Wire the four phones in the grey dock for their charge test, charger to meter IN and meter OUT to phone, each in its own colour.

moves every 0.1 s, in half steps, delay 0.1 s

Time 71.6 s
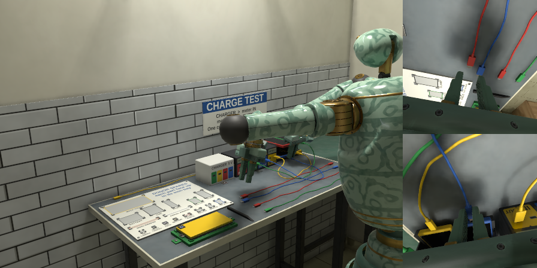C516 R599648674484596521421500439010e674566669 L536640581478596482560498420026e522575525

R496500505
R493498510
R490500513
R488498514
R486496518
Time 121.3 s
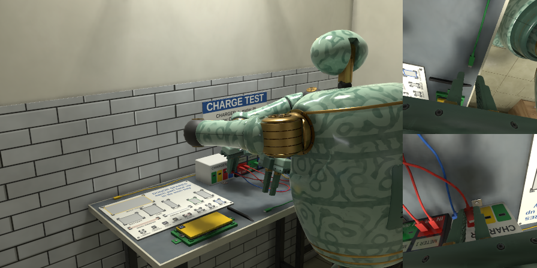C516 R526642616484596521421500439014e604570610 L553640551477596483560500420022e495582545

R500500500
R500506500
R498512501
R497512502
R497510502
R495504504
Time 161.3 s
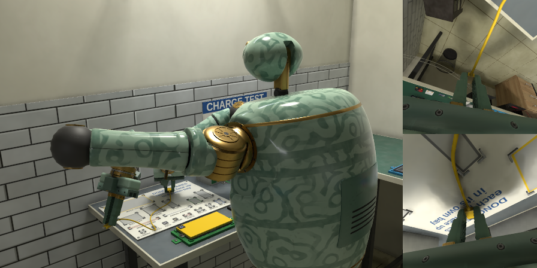C516 R464652597494588547401500486015e534576584 L434629484476588459584498446011e433559438

hold
R510490490500498500500
R519474478500496500500e513478520
R531448464500488500500e520456530
R542432450500482500500e528438534 L503498500
R555422450502478499500 L509498516500506500500
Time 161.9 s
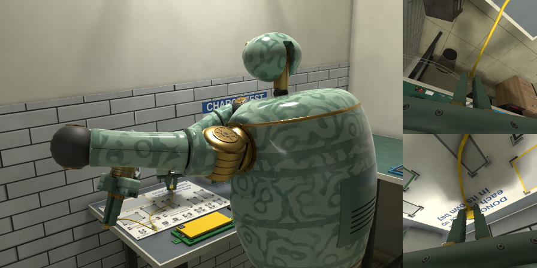C516 R468647593491588546402500482014e536571588 L434629484476588459584498446011e433559438

R565422463500476497500 L518500534500514500500
R575434496499476498500 L532500561500524500500
R583450530499478498500 L544498584500534500500
R579470561499478498500 L551498597500538500500
R572486578499476498500 L551498597502538499500
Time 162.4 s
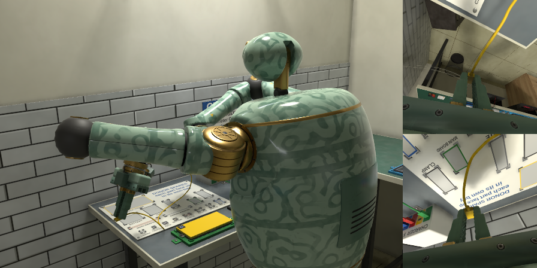C516 R483630586482588544407500463014e552553600 L439629493471588462576498435011e431557453

R568496586499476498500 L550498595502538499500
R566498590502478499500 L551498597503538500500
R565498589502478499500e613512537 L551498597503540500500e523502596
R565500589500476500500e613514527 L550498595502540499500e528506589
R564500587500476500500e611512516 L548498596500538500500
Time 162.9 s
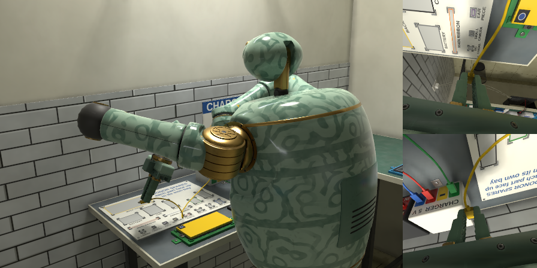C516 R504627610473588539419500442014e582553613 L454629522458588477545498411011e435555481

R564498587502478499500e607516509 L548498596500538500500
R564498587502478499500e597520502 L550500595502540499500
R559498581500480500500e582516495 L550498595503540500500
R544498562500484500500 L548498596503538500500
R529498538502490499500 L548498596502538499500
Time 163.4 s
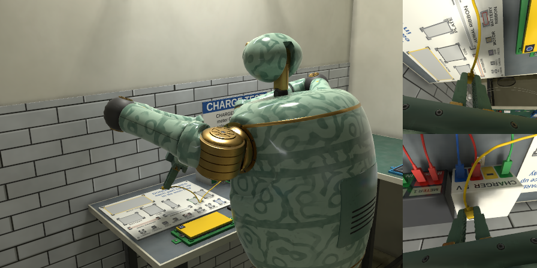C516 R521627633465588532433500426014e610557615 L468629548453588493510498401011e446555503

R515500519502496499500 L548500596502540499500
L548498596503540500500
L547496595503538500500
L548496596501538502500e552514546
L547498598501540502500e552518541
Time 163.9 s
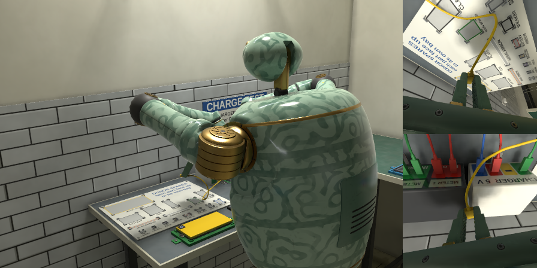C516 R526627638464588530436501423014e614558614 L482628573454588510475498403011e461556518

L547498598503540500500e551520537
L546498596502538499500e553520533
L544498590502536499500e554522532
L532496569503528500500e544516524
L521498544503518500500e529512515
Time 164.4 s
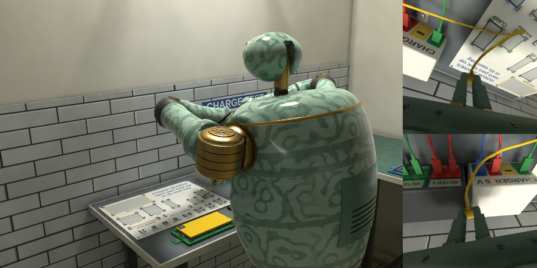C516 R525627638464588531436501423014e614558614 L496629599461589525443498418011e476561528

L507498522503510500500e510510507
L500498507
L497498500500500500500
L499498498
hold
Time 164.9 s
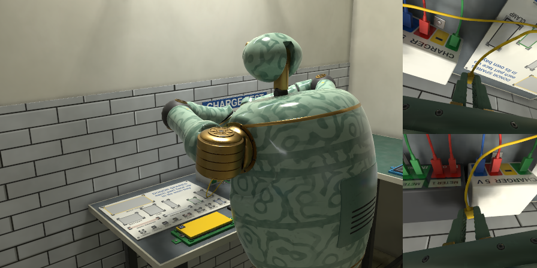C516 R525627638464588530436501423014e614558614 L499628605463588530436500423011e480563530

hold
B500496498
B499488494
B498479489
B498471485
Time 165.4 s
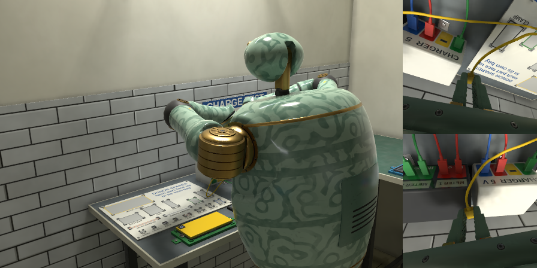C516 R529627641465588531436501424014e617558615 L502628607464588530435500424011e482563532

B498464482
B497458479
B496454477
B496451475
B496449474
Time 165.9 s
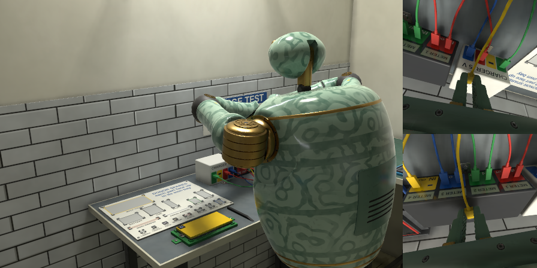C516 R559627656467588534430501429014e642558623 L530628625466588532430499429011e502563550

B496449474
B496450475
B496453476
B496457478
B497463481
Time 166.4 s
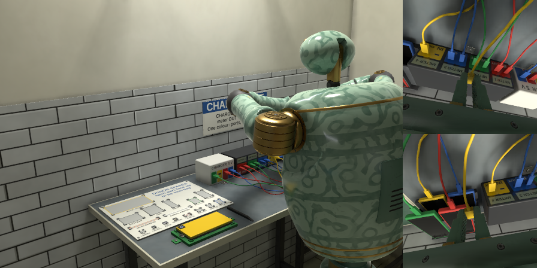C516 R598627672470588536423501436014e677558631 L565628644469588535423499436011e531563572

B498470485
B498478488
B499486492
B500494497
hold
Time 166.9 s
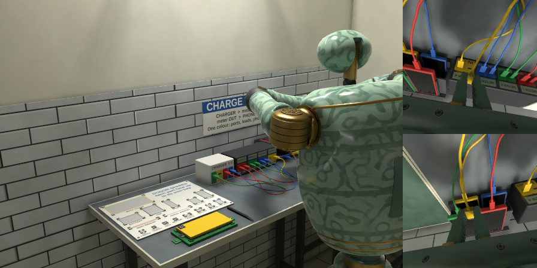C516 R617627678472588538421500439014e697558634 L583628652471588537421499439011e547563583

hold
hold
hold
hold
hold
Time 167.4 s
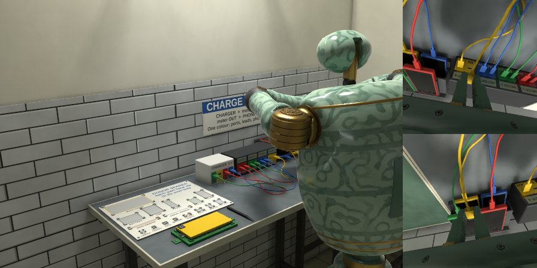C516 R616627678472588538421501439014e697558634 L583628652471588537421499439011e547563583

R495498496 L492518503
R491500494 L486540508
R492500496498500501500 L480558513
L478560517
L485542514
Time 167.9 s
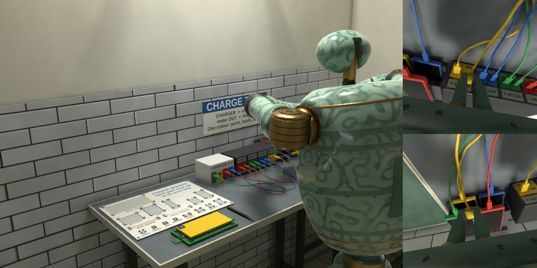C516 R615627678471588537421500439014e696558635 L579638654471588537421499439011e547569583

L493520508
hold
hold
hold
L500506503
L499514506
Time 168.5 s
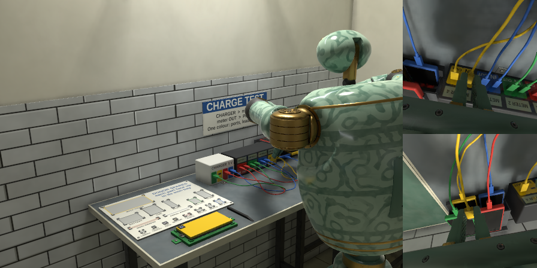C516 R615627678471588537421500439014e696558635 L578642656471588537421499439011e548573583

L499516506
L496510505
R499498498 L496504505
L495500506
L493500508
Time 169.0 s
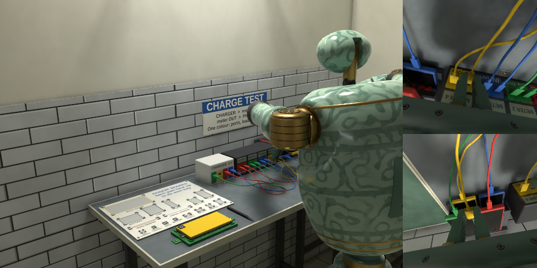C516 R615627678471588537421500439014e696558635 L577645658471588537421499439011e550576583

L490498510
L487498515
L482498519
L483498518
hold
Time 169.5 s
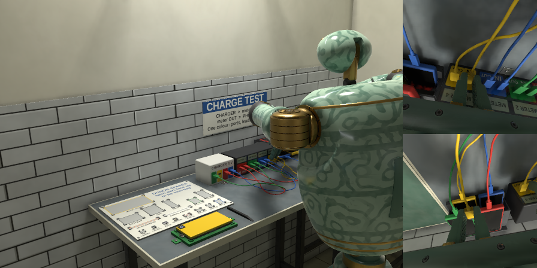C516 R615627678471588537421500439014e696558635 L576645660472589536421499439011e551577583

hold
L494498505
L499498498
hold
L499496498501500502510
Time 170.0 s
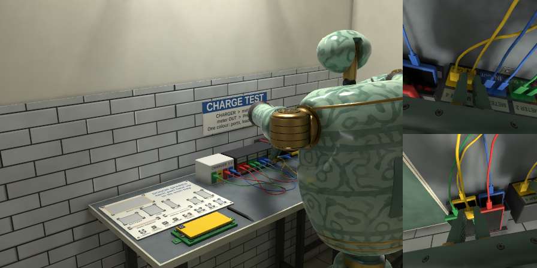C516 R615627678471588537421500439014e696558635 L576645660471589536420499439011e550576583

L499496498500500500505
hold
hold
hold
hold
hold
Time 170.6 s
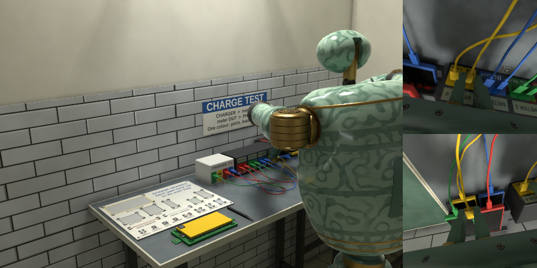C516 R615627678471588537421500439014e696558635 L576645659471588537420499439016e550576583

L502494499
L504484495500500500503
L507462490
L508436481499500498506
L505418466498500497500e464442492
L492412450496500498505e448436484
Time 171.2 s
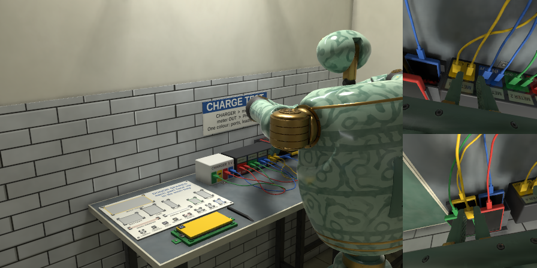C516 R615627678471588537421500439014e696558635 L577637657472589537420499440025e548570583

L471426432495500496500
L453446418495498496506
L438470412495498496500
R498498497 L432488411495500496506
R483498485 L428498412495500496500
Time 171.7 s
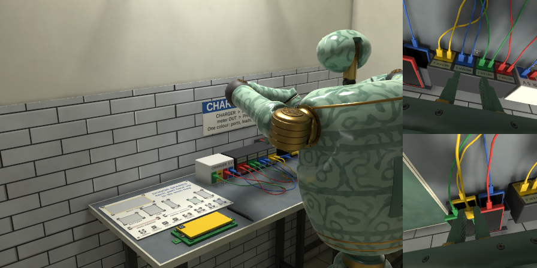C516 R615627678471588537421500439014e696558635 L568621640474590534420500439036e527555576

R461498469 L425500411495498496506e409494436
R437498450 L426502410493498498500e415498431
R420500438 L426502410493500498506
R412498431500498500500 L426500410495500496500
R412500431 L425502411495498496506
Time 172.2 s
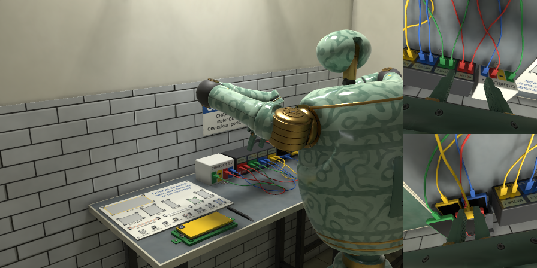C516 R604627670471588537421500439014e686556639 L550620619477592531420500440054e503552559

R409498431 L426500413493498498500
R411500432500500500500 L428500412493500498506
R412500431 L426500410495500496500
R412498431 L426502410495498496506
R412498431 L426502410495498496500
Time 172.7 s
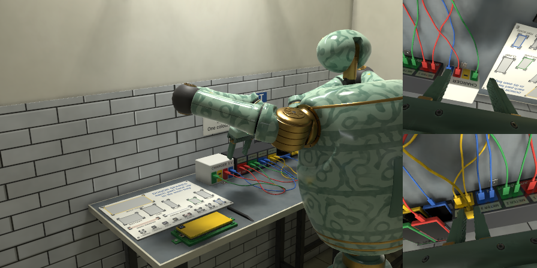C516 R578627651472588537421501439014e660554641 L528620594480594527420500440066e486553532

R412500431 L426500410493500498506
R412498431 L426500410493500498500
R412498431 L430500415
R412498431 L445500431496498498500
R413500433 L462500454
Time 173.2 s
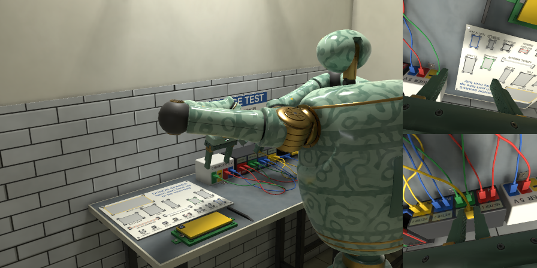C516 R553627633472588537421501439014e633554635 L508620571483596523420500440078e481560496

R412500434 L482502476
R412504434 L494502492498500501503
R416518439
R422534447
R441552465
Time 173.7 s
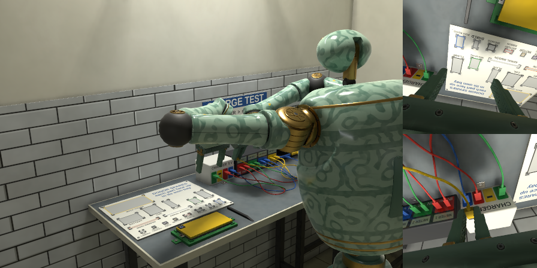C516 R529629616472589537421501439014e609559620 L503621565484596521421500439081e482563487

R463560485
R483544498
R495522504
R501508504 L502498499
hold
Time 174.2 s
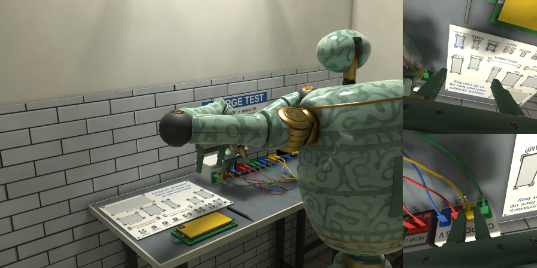C516 R519641611472588537421501439014e600569611 L503621565483596521421500439081e482563487

hold
hold
R501508502
R500514503
R498514504
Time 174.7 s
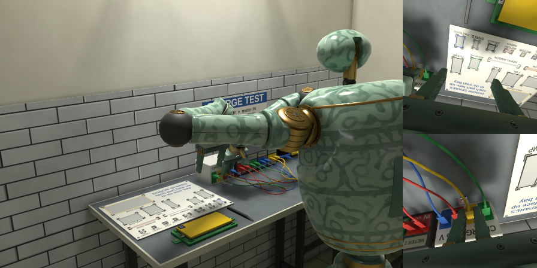C516 R519643611472588537421500439014e600569611 L503621565483596521421500439081e482563487

R496510505
R496504505
R495500506
R493500510
R491500514
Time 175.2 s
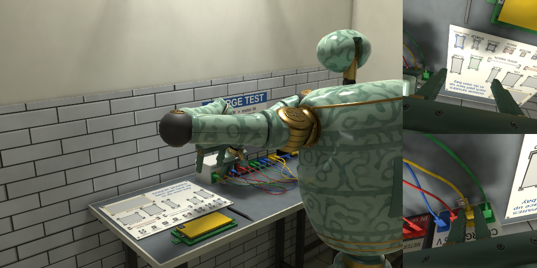C516 R518644613472588537421500439014e600571610 L503621565483596521421500439081e482563487

R487500520
R484500522
R487500520
hold
hold
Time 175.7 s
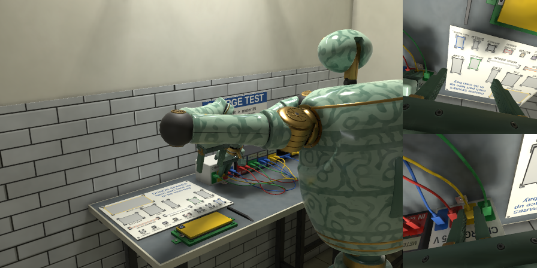C516 R517644615473589536421501439014e599573609 L504620564483596521421500439081e482563487

R496500508
R501498502
R502498499
R502498499500500500510
R503498500500500500505
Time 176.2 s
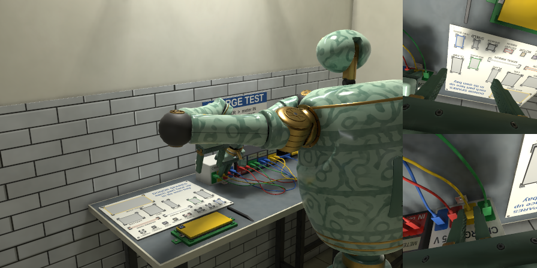C516 R517644615472589537421501439014e599572610 L503621565483596521421500439081e482563487

hold
hold
hold
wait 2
R499496498
R500490497500500500504
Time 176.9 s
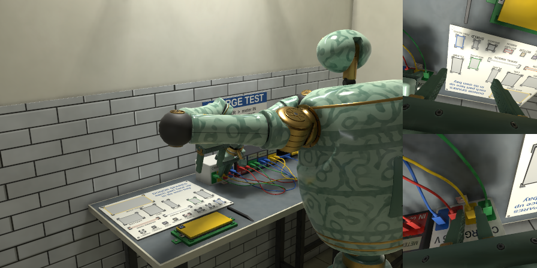C516 R517644615472589537421501439019e599572610 L503621565483596521421500439081e482563487

R505472494e503486508
R510452487498500497517e508472511
R517432477494500495500
R526420465490500493518
R541422451487500490500
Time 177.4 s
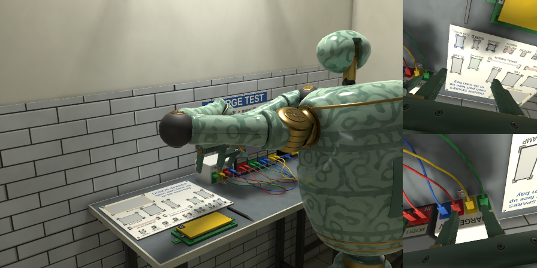C516 R519635612473590535421501439040e601566612 L503621565483596521421500439081e482564487

R551434438487500490517
R557456429487502490500
R560476427487502490504
R546490442491500492500
R531498464495500494500
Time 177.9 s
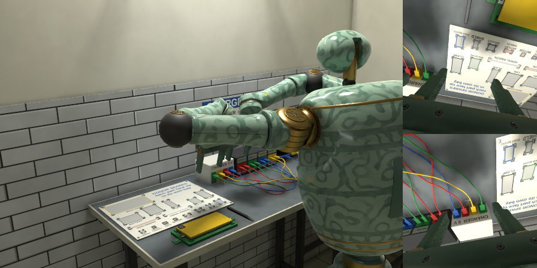C516 R532620595481595525421500439079e605553614 L503621565483596521421500439081e482564487

R515500481
hold
hold
R502500499
hold
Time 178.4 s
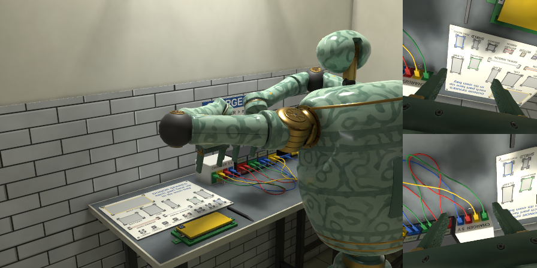C516 R536620590483596523421501439079e605552614 L503621565483596521421500439081e482564487

hold
hold
hold
hold
hold
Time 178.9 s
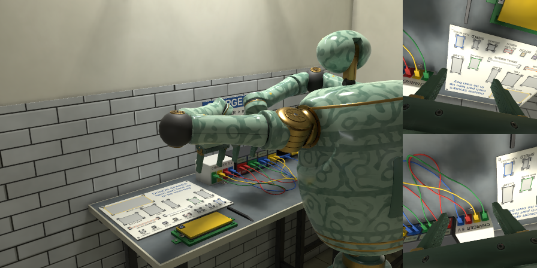C516 R536620590484596523421501439079e605552614 L503621565483596521421500439081e482564487

done
